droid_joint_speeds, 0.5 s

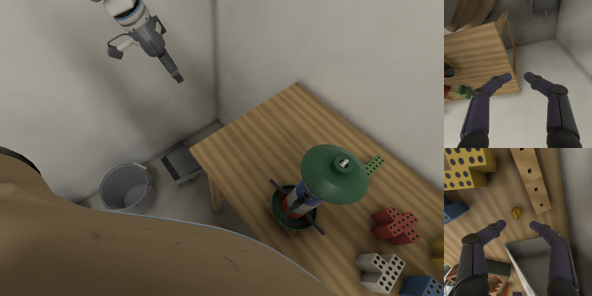R joints 97 77 -114 79 -74 4 149, 305 -593 90, -1 -1 -100, 55 -83 0, 41, tips 0 -29 146, 0 29 147. L joints 121 55 -116 113 -63 9 20, 422 299 234, 27 -21 -94, 64 77 1, 21, tips 0 19 146, 0 -19 146. Torso joints 559. Base. Head 23 60. Camera 77 24 591, 46 20 -87, 39 -92 0

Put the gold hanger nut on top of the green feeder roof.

[-0.01, 0.03, 0.01, 0.01, 0.02, 0.00, 0.02, 0.67, 0.000, 0.000, 0.000, 0.000, 0.000, 0.000, 0.00, 0.00, 0.00, 0.00, 0.00, 0.00, 0.00, 0.83, 0.000, 0.000, 0.000, 0.000, 0.000, 0.000, 0.000, 0.000, 0.000, 0.000, 0.00, 0.00]
